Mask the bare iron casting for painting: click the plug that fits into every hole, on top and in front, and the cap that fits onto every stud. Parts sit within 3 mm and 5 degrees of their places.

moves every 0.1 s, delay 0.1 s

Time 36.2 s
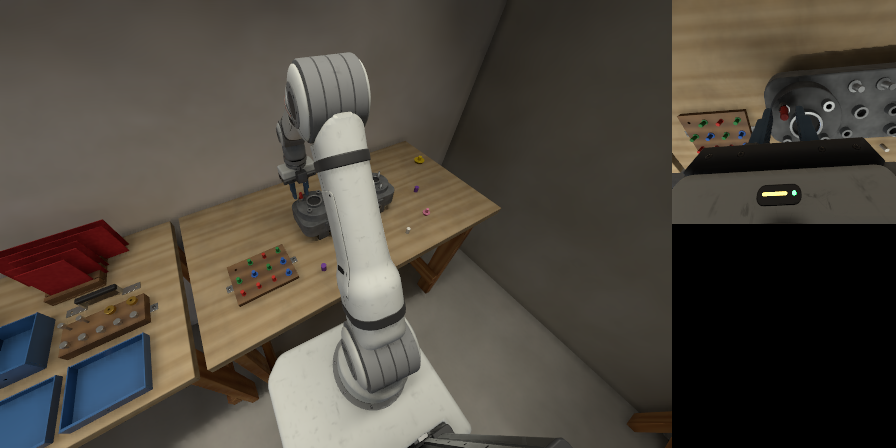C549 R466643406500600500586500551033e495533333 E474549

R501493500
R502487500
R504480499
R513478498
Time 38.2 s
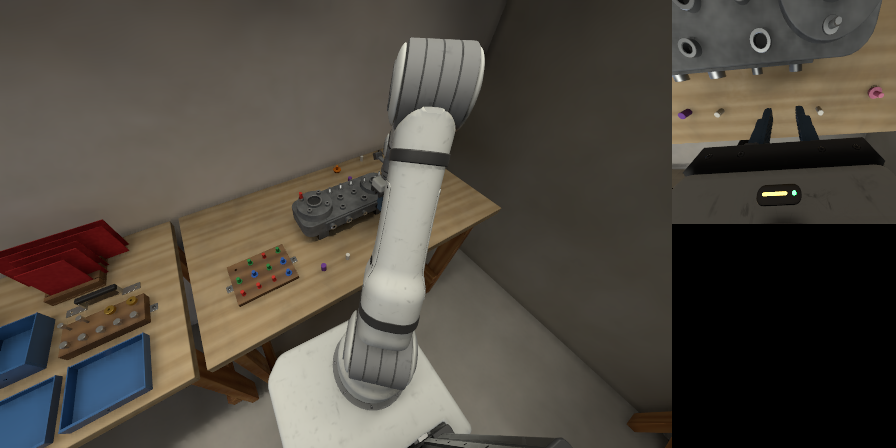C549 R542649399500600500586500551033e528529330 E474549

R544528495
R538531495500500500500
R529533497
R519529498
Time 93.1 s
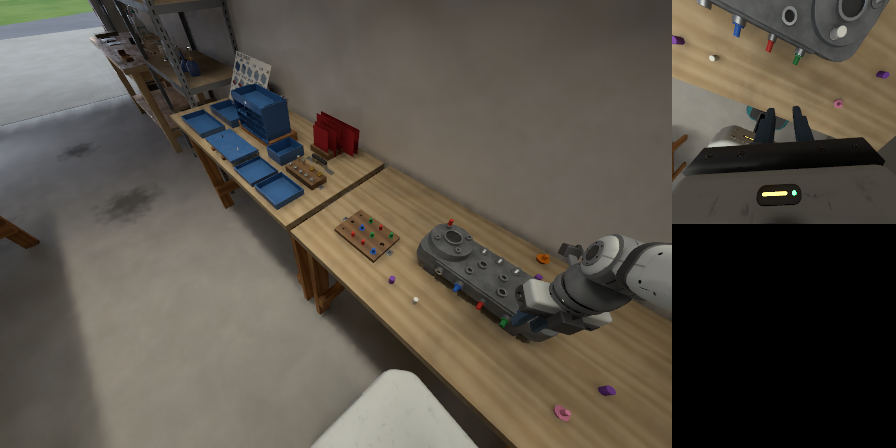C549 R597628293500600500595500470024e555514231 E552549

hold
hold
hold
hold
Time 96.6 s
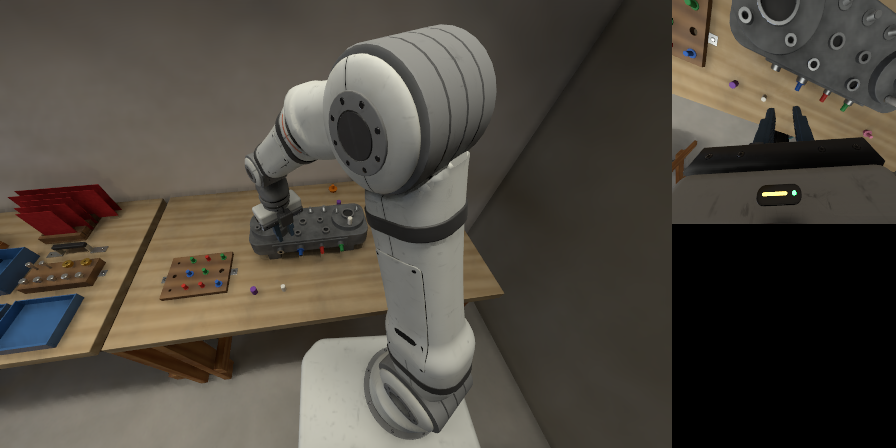C549 R459633353500600500579500562024e509521296 E497549

R449517509
R449518509
R449519509
R450520509
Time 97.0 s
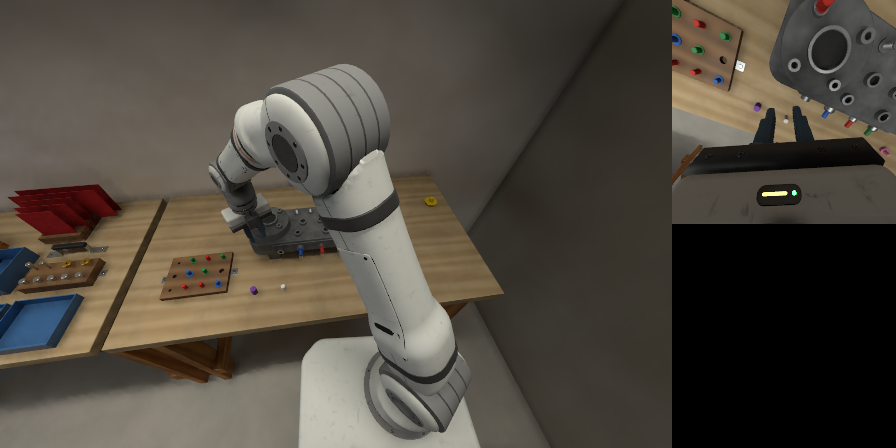C549 R437640357500600500579500562024e494530304 E497549

R451522508
R452524508
R454528508
R458531508500499500500
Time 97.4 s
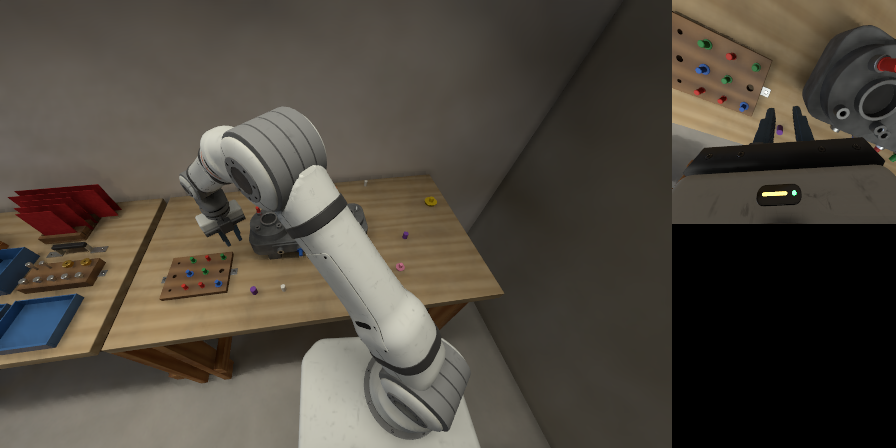C549 R416649360500600500579500562024e479543311 E497549

R466534507
R475533505
R486526503
R494516501
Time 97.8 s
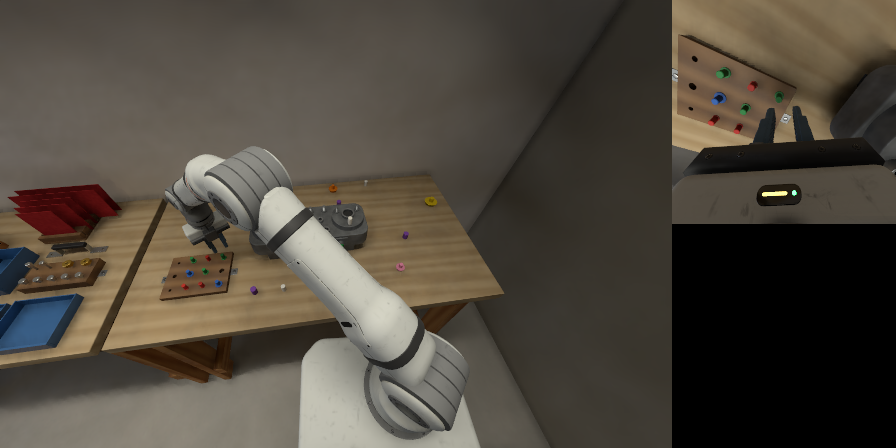C549 R401663362501600499578500562024e467558316 E497549

R498508501
hold
hold
R501499500
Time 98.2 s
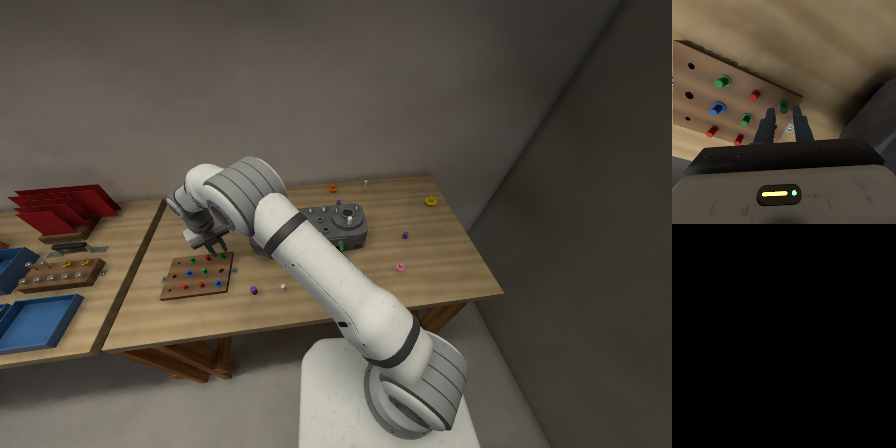C549 R399668363500600500578500562024e464562317 E497549

R501500499
R501503499
R501507498
R501512498
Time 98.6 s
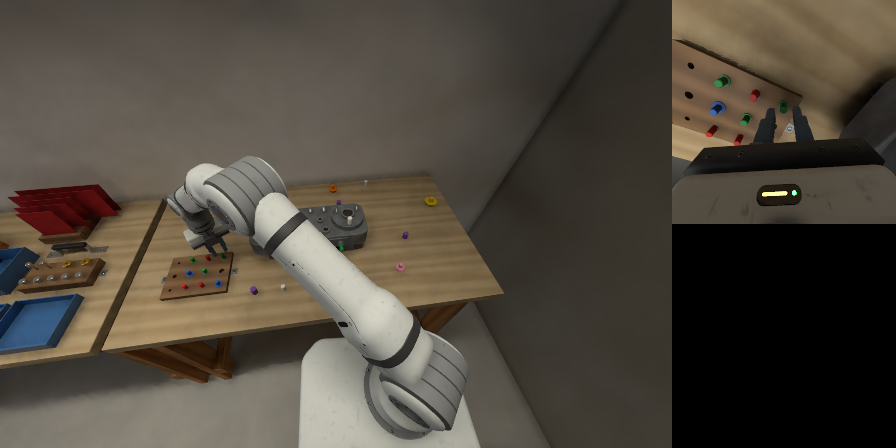C549 R399668362500600500578500562024e464562317 E497549

R501515498
R500513499501500501500
R500509500
R500505500
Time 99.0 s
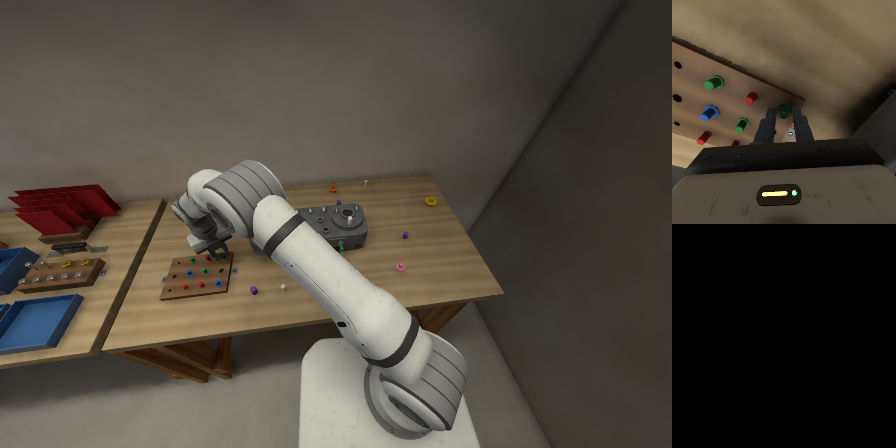C549 R400674362500600500578500562024e463564317 E497549

hold
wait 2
R500499500500500500476
hold
hold
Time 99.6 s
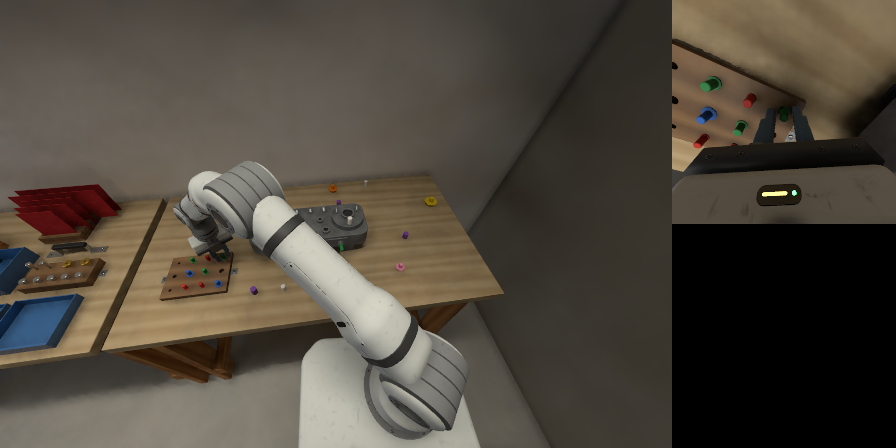C549 R400675362499600500578500562024e463564317 E497549

hold
hold
hold
R500498500
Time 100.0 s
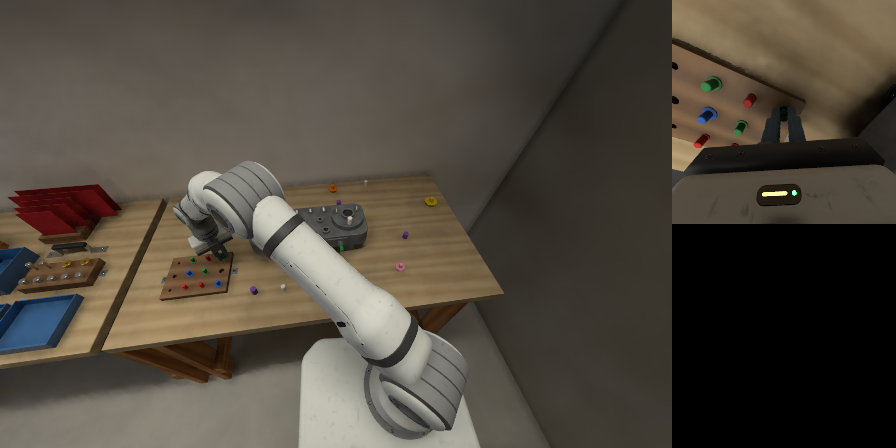C549 R399675362499600500578500562010e463564317 E497549

R500493500
R501483500
R503471500
R506461502
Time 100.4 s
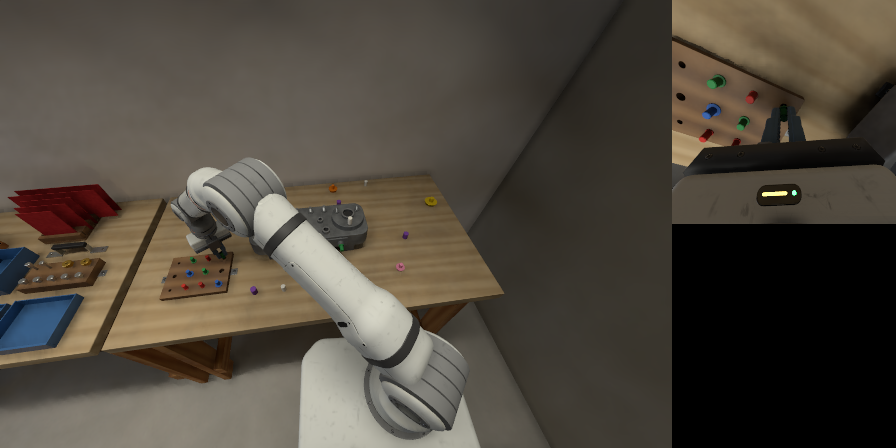C549 R400670362499600501578500562010e464562317 E497549

R512454503
R519453505
R526455507
R533460510499500499500
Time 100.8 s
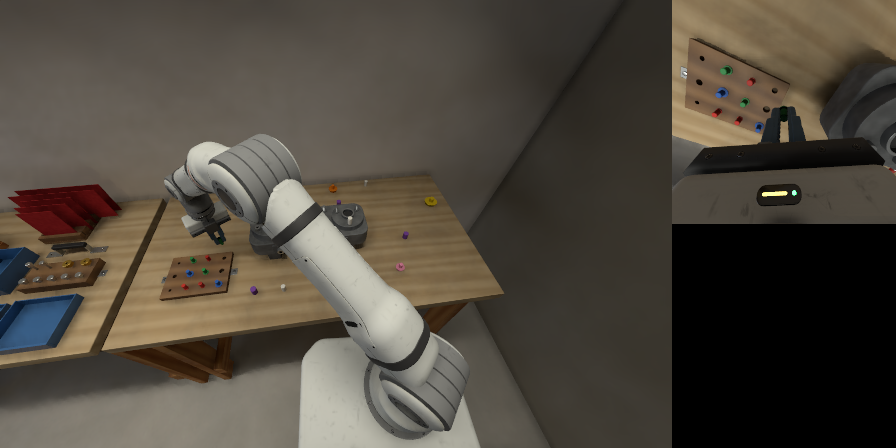C549 R406651364499600501578500562010e471551314 E497549

R540465512
R545472513
R548478513
R550484514
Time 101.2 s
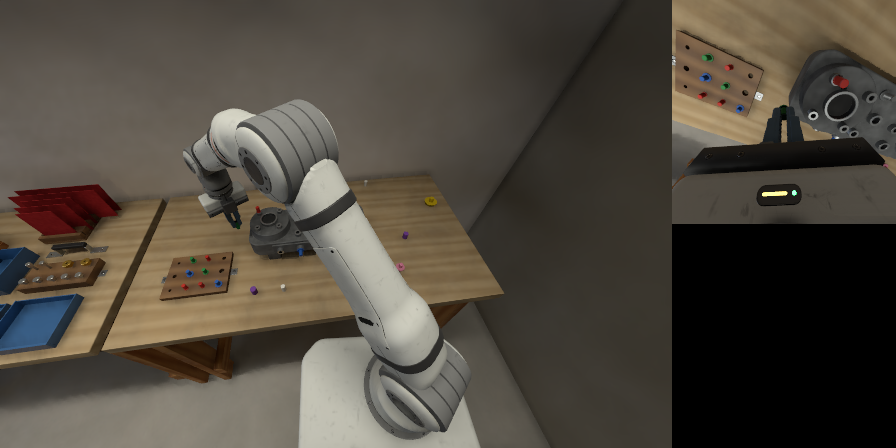C549 R423637369499600500578500562008e484540312 E497549

R551488515
R552492516
R553496515
R553499515
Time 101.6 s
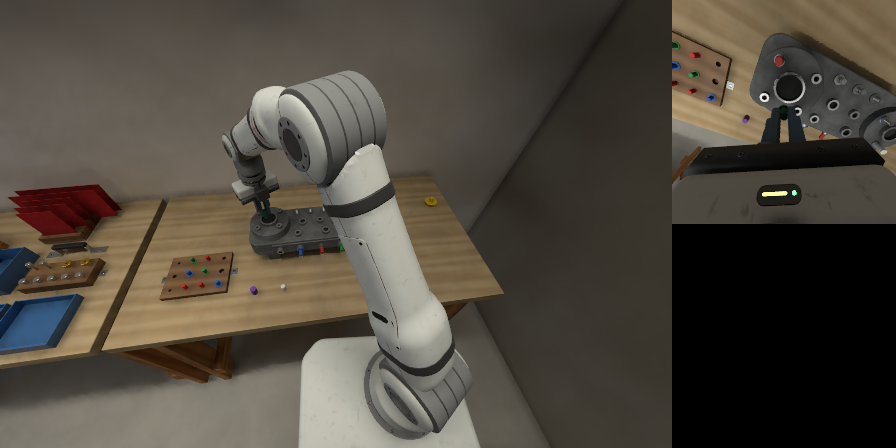C549 R445633376499600500578500562010e497532312 E497549

R553502515
R552506515
R551510515
R546514514
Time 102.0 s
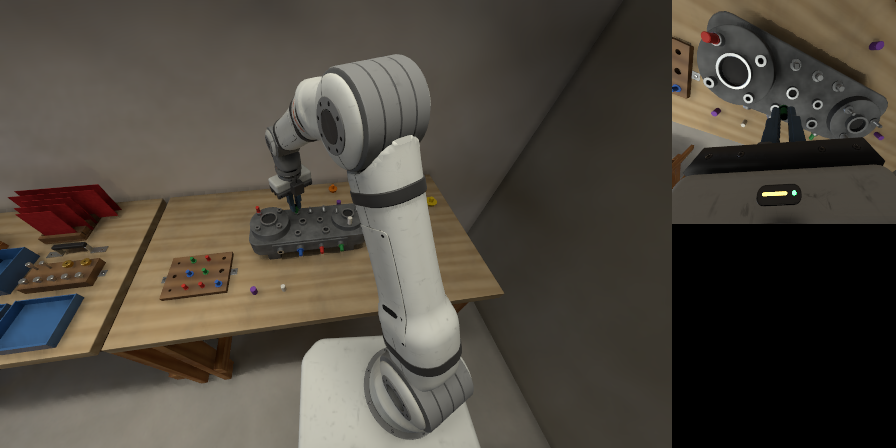C549 R468634383500600500578500562010e507529313 E497549

R539519511
R527520507
R514516504500500500500
R505509501
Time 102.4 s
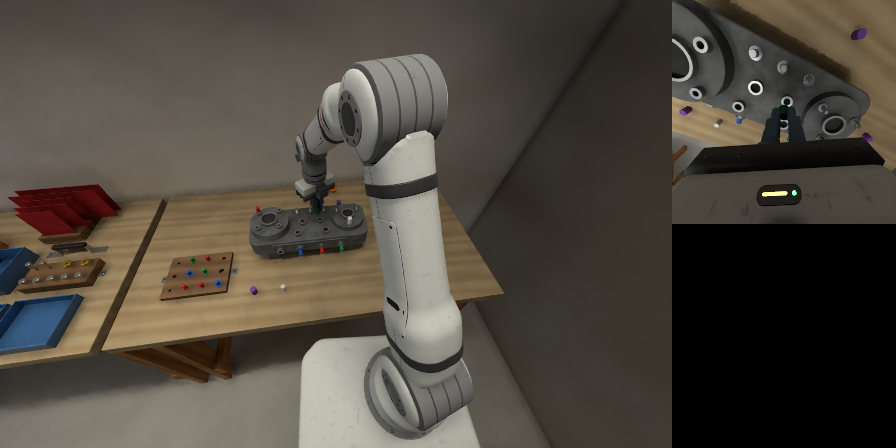C549 R482642387500600500578500562010e513529317 E497549

R501503500
hold
R500500500
hold
R500499500499500499500
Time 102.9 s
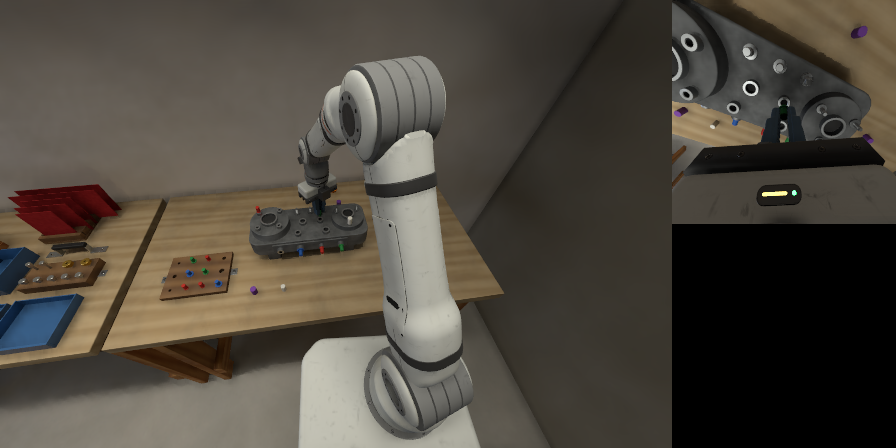C549 R483644387500600500578500562010e513530318 E497549

R500498500497500498500
R499499501496500496500
R499501501495500496500
R499501501496500497500
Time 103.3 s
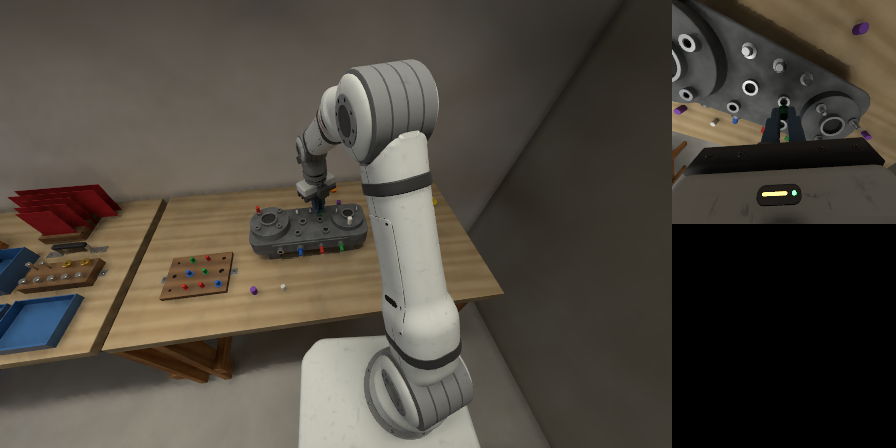C549 R483643388504600496578500562010e512531320 E497549

hold
hold
hold
R500504499
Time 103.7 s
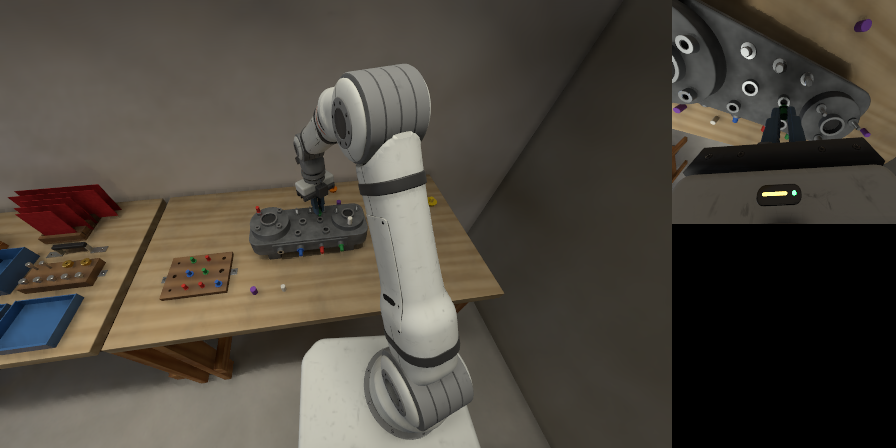C549 R483644388506600493578500562010e511533322 E497549

R501509499
R501511499
R500510500
R500509500
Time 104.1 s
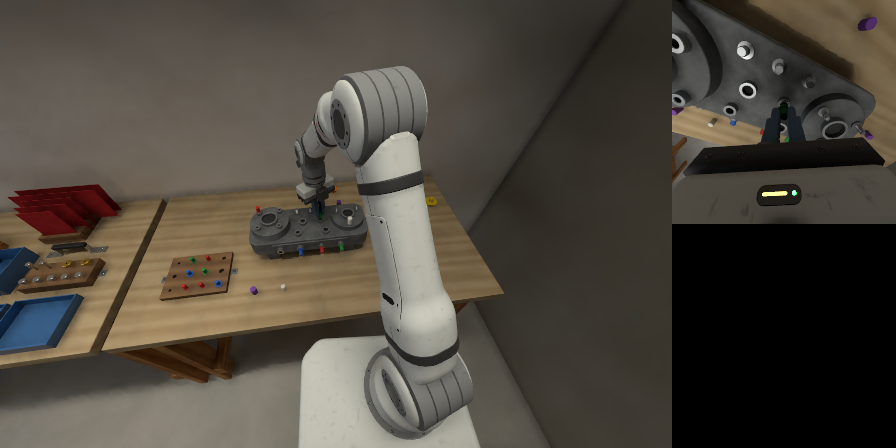C549 R483647387506600493578500562010e510534322 E497549

R500509500
R500509500
R500509500
R500510500
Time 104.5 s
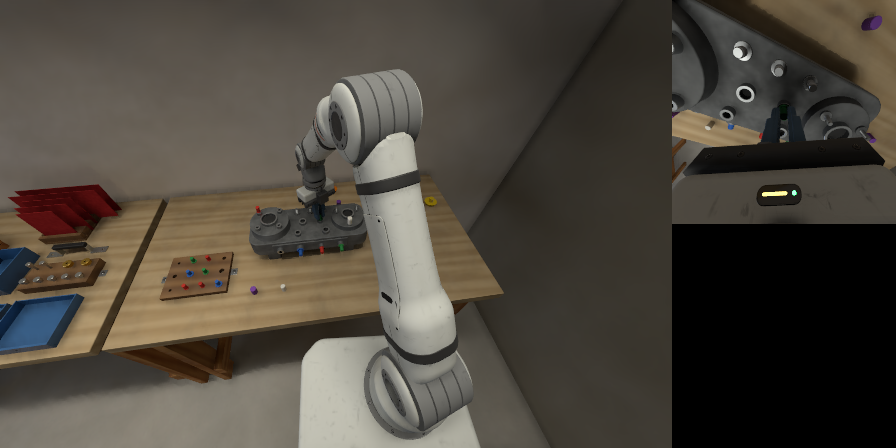C549 R483650388505600493578500562010e509535324 E497549

hold
hold
R500513500
R500516500
R499516500
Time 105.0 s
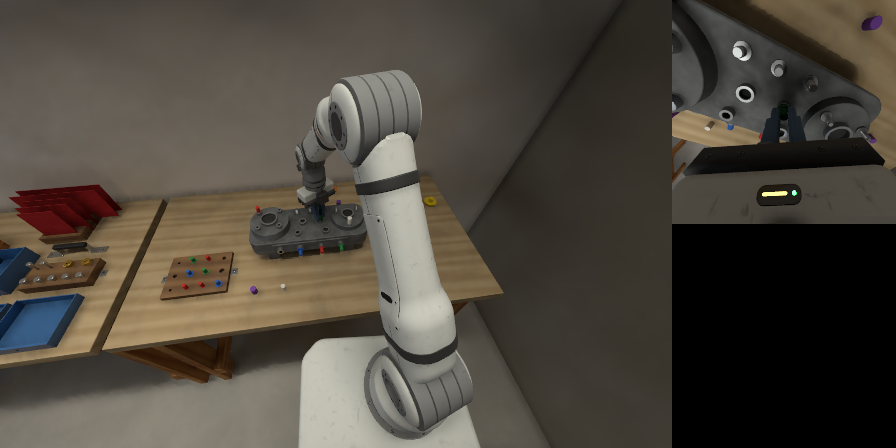C549 R483651388505600494578500562011e509535325 E497549

R499514500
R499505500
R499497500
R499495500
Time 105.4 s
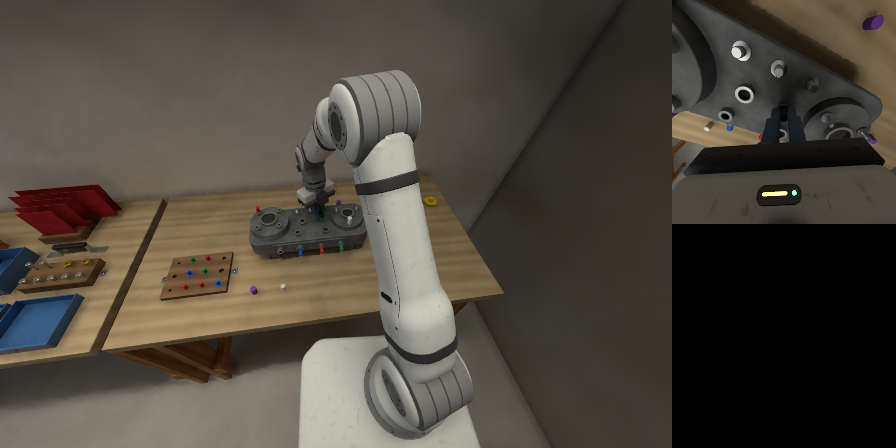C549 R483651388506600493578500562011e509535324 E497549

hold
hold
R499496500
R499497500
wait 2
R499497500500500500515
hold
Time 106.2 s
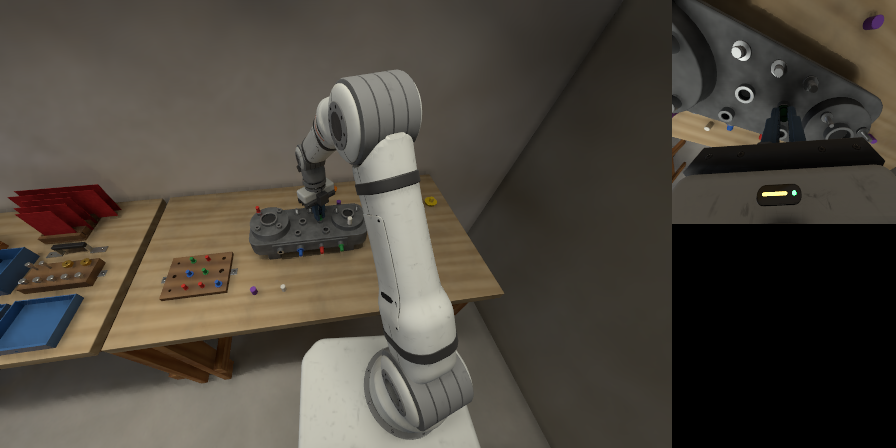C549 R483651387506600493578500562011e509535324 E497549

hold
hold
hold
hold
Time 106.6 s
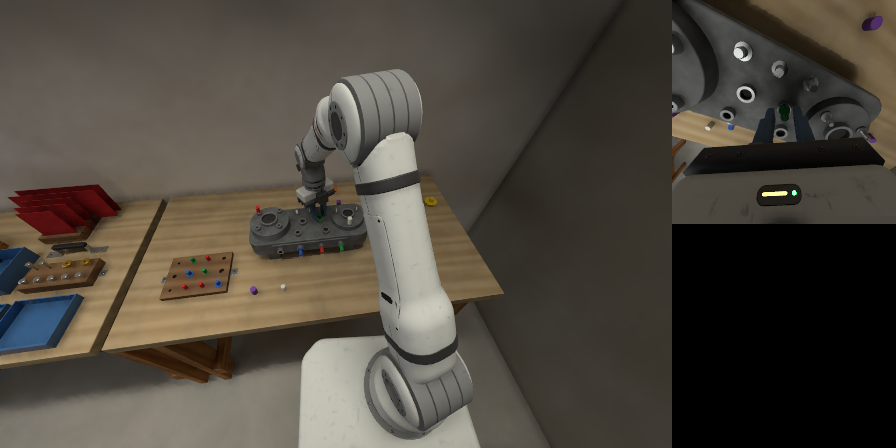C549 R483650387506600493578500562026e509535324 E497549

R501498500
R501494500
R499486499
R495478497
R488476493
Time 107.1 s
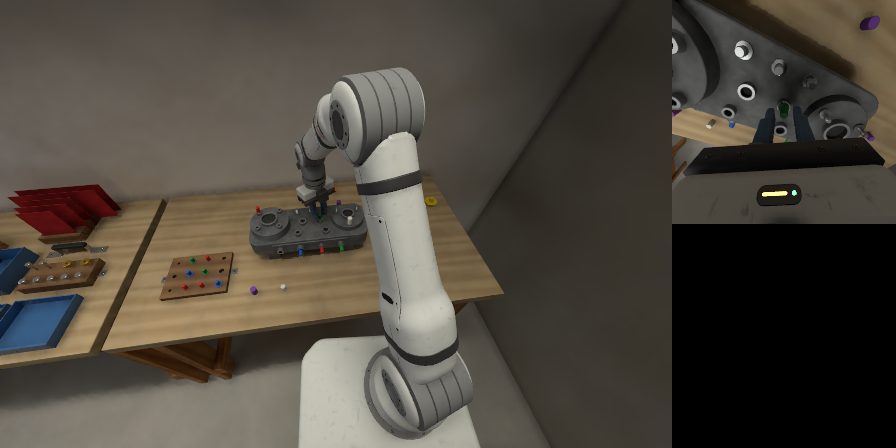C549 R483647387506600493578500562026e510534322 E497549

R477479486
R466486479501500501500
R458494474
R455500472501500501500
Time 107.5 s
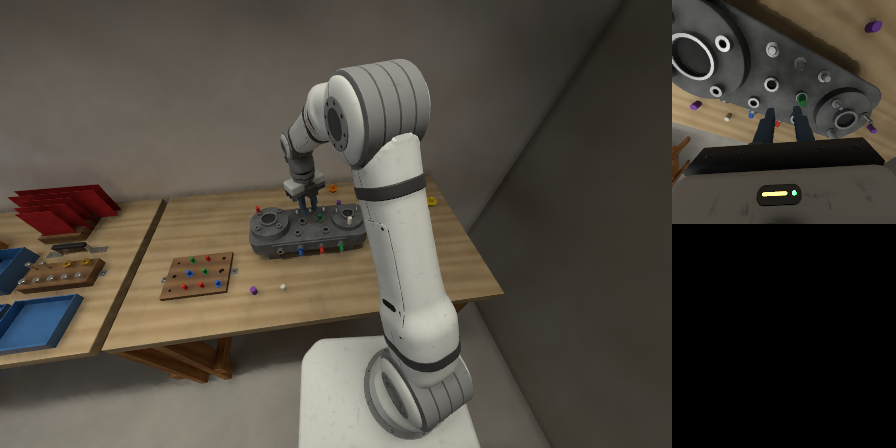C549 R474639382505600494578500562026e508530316 E497549

R454504472501500501500
R454506471
R454508471501500501500
R454510471
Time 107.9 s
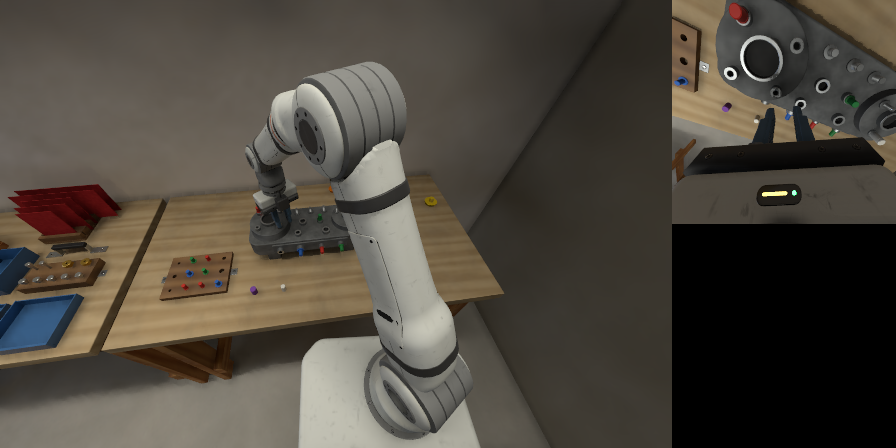C549 R454640369504600495578500562026e500530311 E497549

R454511471501500501500
R455512472501500502500
R455513473
R456515473501500501500
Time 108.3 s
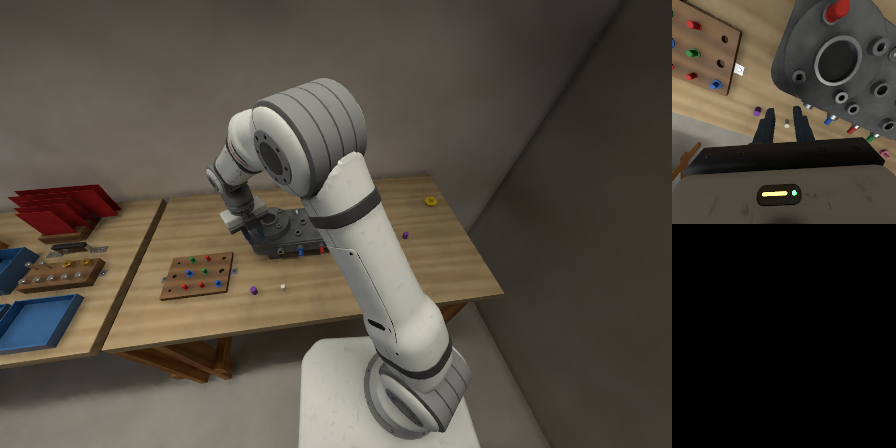C549 R435645357503600497578499562026e490533307 E497549

R456518473501499501500
R457521473501499502500
R459525475501500502500
R465529479
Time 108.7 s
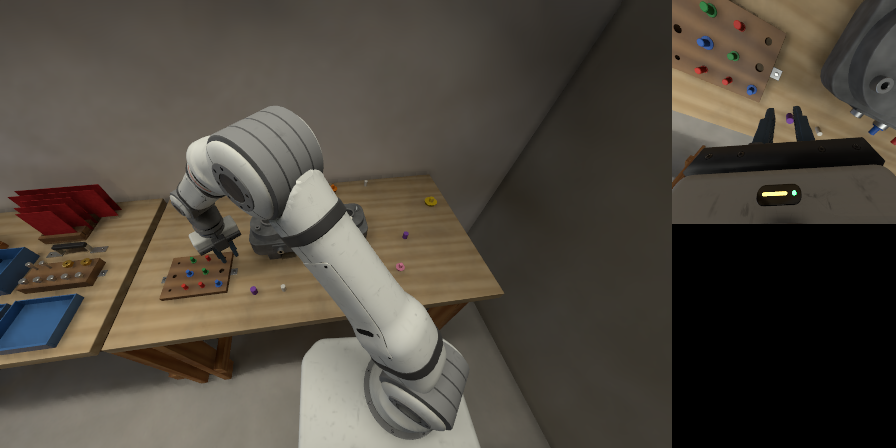C549 R416652345502600499578500563026e478539304 E497549

R473532484501500501500
R483529489
R492521494
R497512498
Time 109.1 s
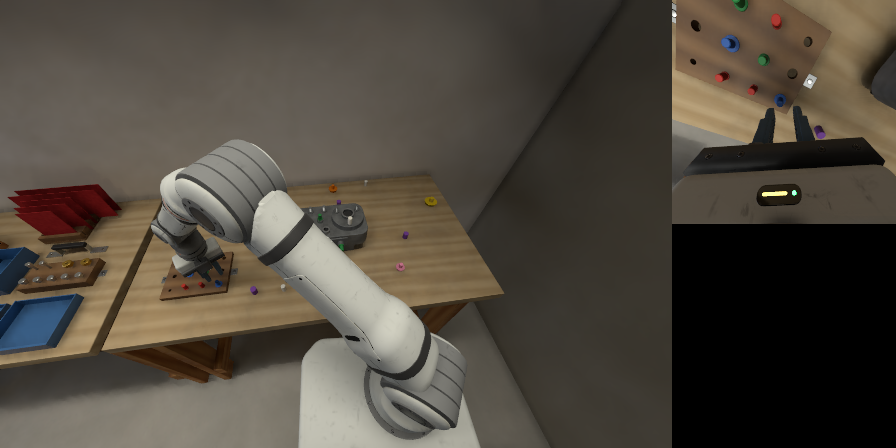C549 R404665337501600500578499563026e468548303 E497549

hold
hold
hold
hold
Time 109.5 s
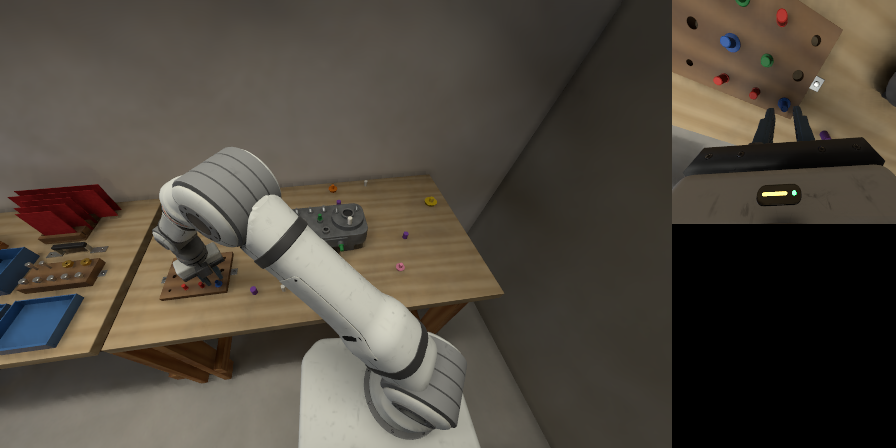C549 R403668337500600500578500563026e466550303 E497549

R500503501
R500507501
R500512501
R500514501
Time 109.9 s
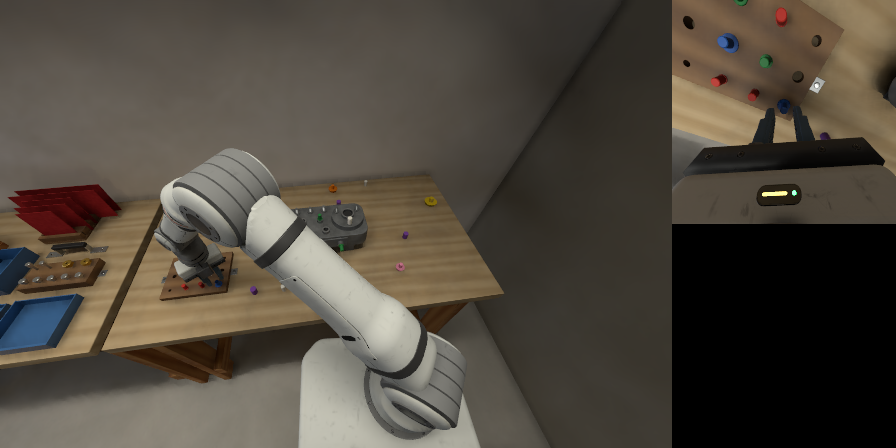C549 R403670337500600500578500563026e466551304 E497549

R500513500
R500509500
R500504500
hold
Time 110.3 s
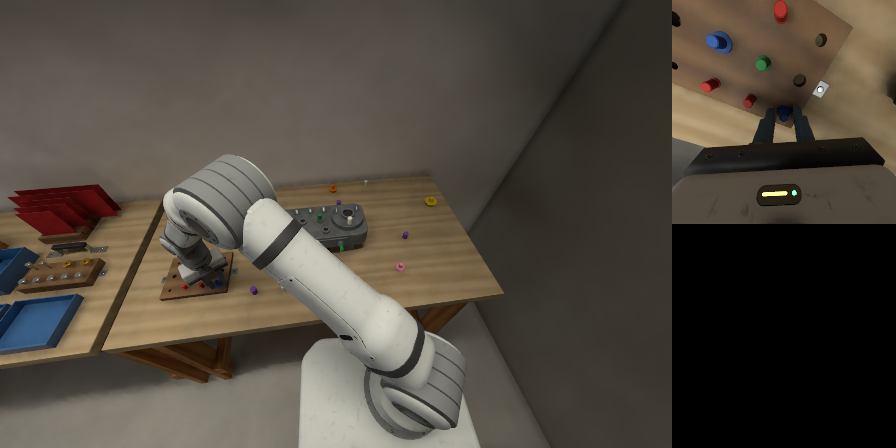C549 R403675337500600500578500563026e464553305 E497549

R500500500
hold
R500500500500500501474
hold
hold
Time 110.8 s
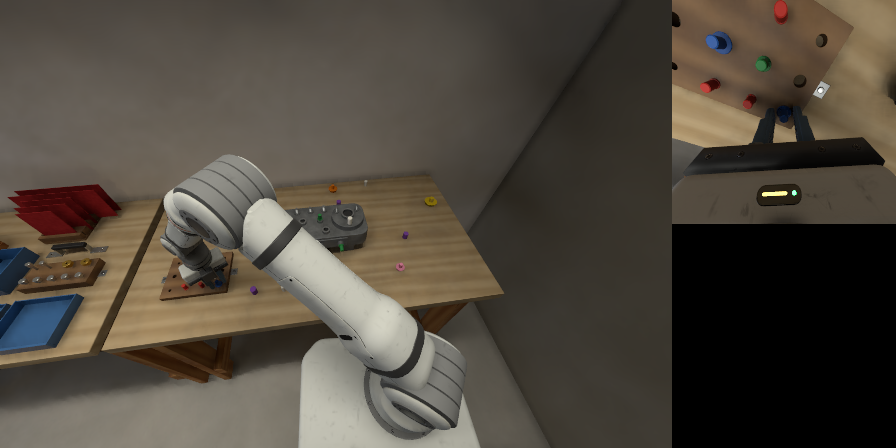C549 R403675337500600500578501563026e464554305 E497549

hold
hold
hold
R500499500
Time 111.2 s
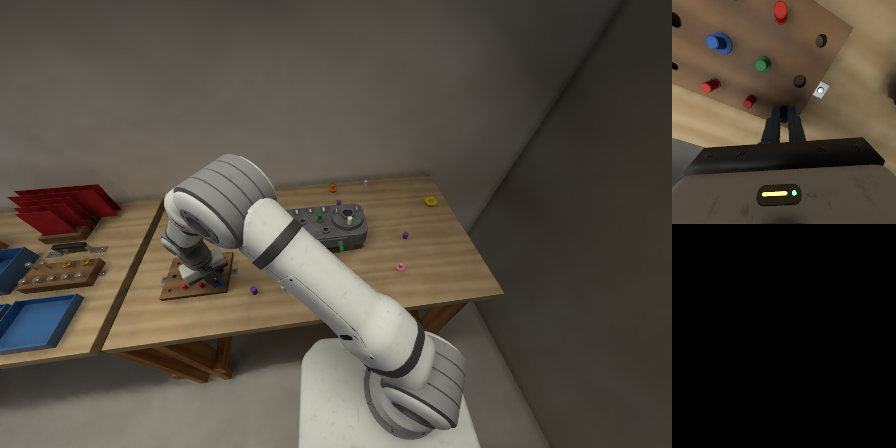C549 R403675337499600500578501563010e464553305 E497549

R500495500
R500490500
R503480501
R506472502
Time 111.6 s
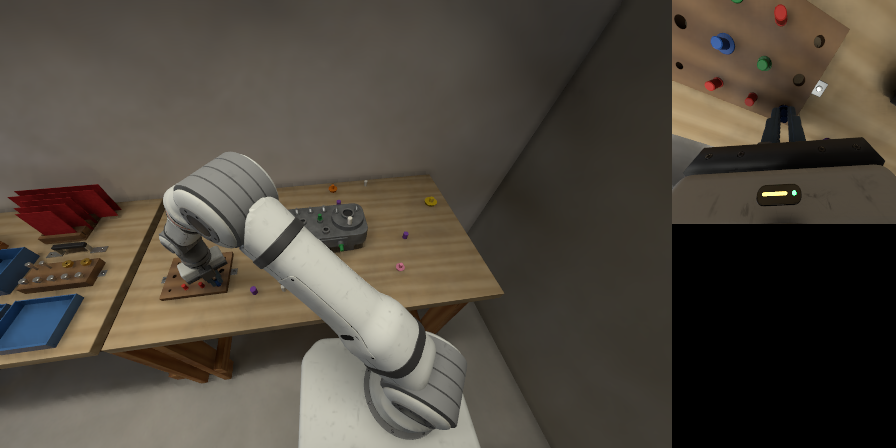C549 R403672337499600500578501563010e465552305 E497549

R514466506
R523465510
R533467514
R540471517
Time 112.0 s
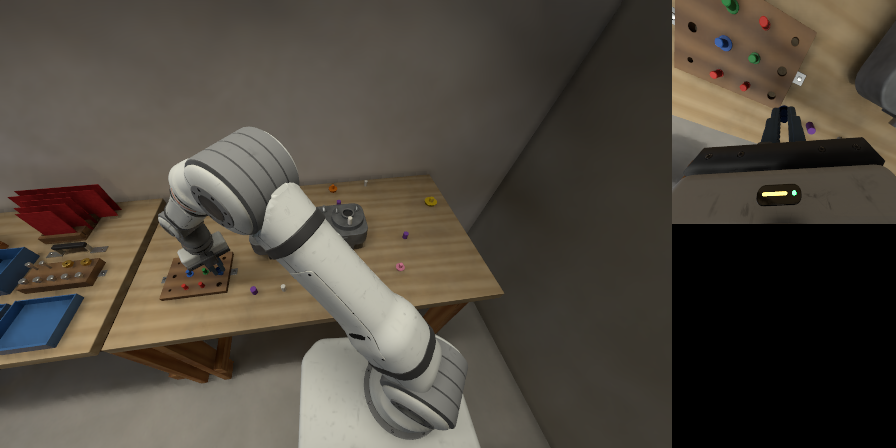C549 R411658341499600500578501563010e473543303 E497549

R544476519
R546480520
R547482520
R548484520
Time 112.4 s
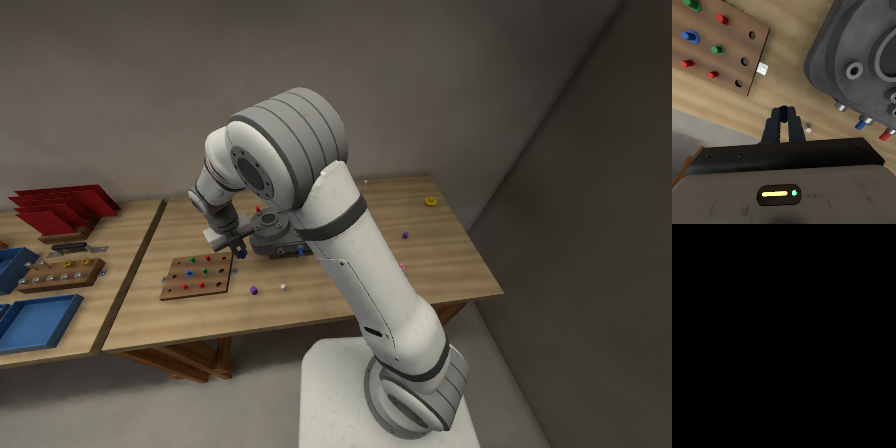C549 R429648349499600500578501563010e486534304 E497549

R548486521
R548487521
R549489521
R549490521
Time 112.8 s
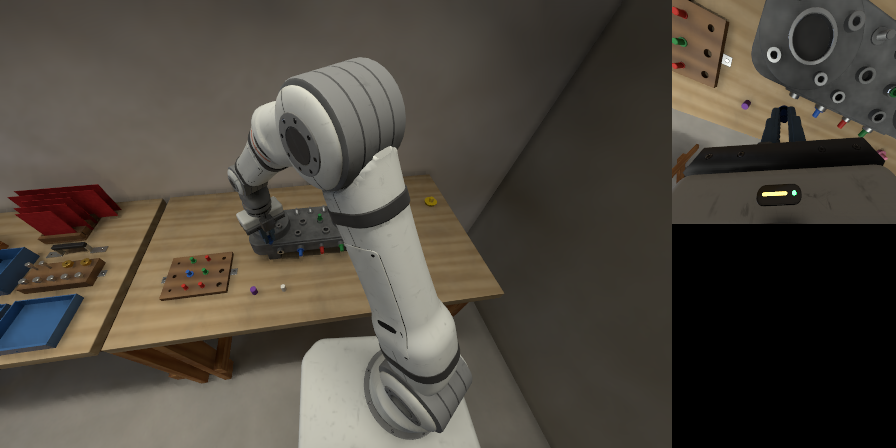C549 R450642358499600500578501563010e499527304 E497549

R549492521
R549493521
R549496522
R547499521
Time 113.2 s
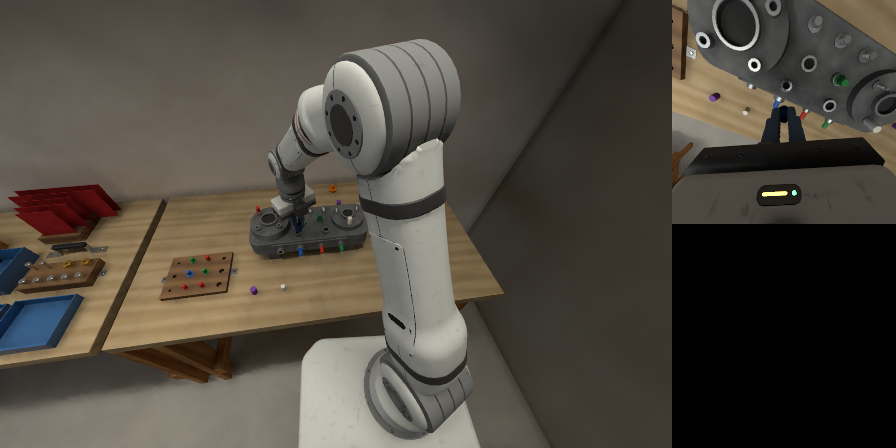C549 R471639368499600500578501563010e510524305 E497549

R541506519
R533511515
R521512509
R510509504
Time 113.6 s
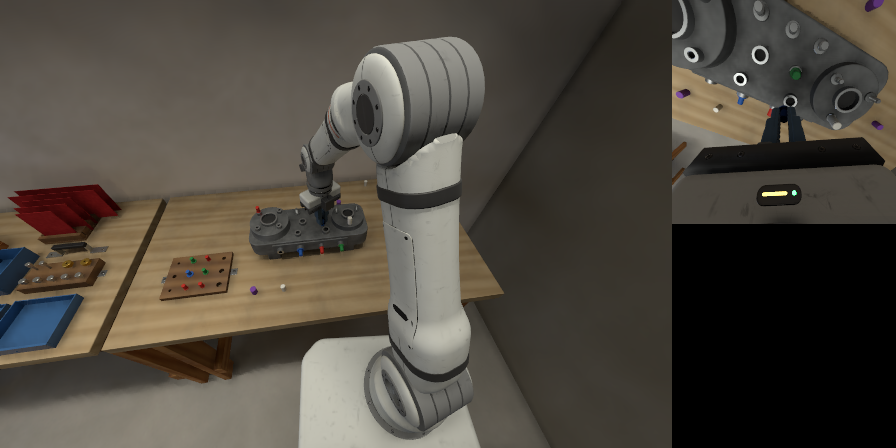C549 R487642375499600500578501563010e516524308 E497549

R503505501
hold
R500501500500501500500
hold
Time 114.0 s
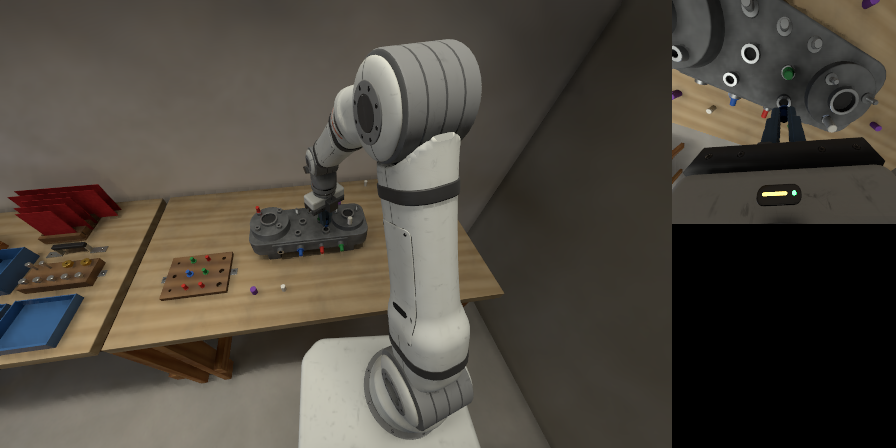C549 R489644376500600500578500563010e516525310 E497549

hold
R499502500
R499506501
R499509501
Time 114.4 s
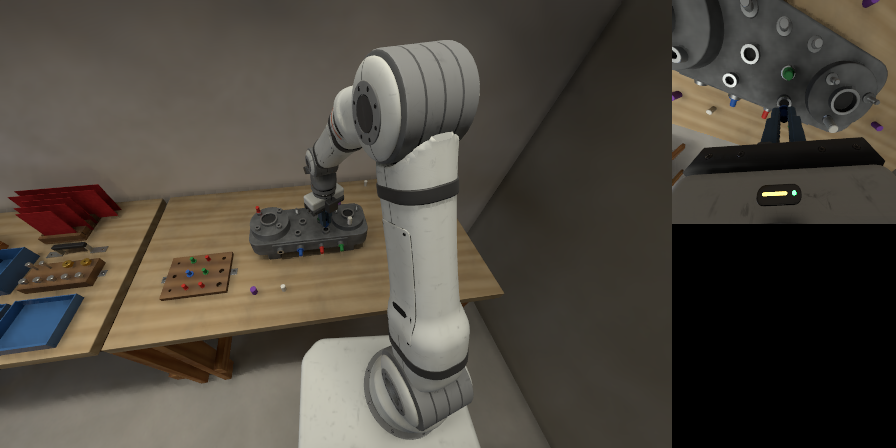C549 R489645376500600500578500562010e516525311 E497549

R500509500
R500509499
R500509500
R500510500
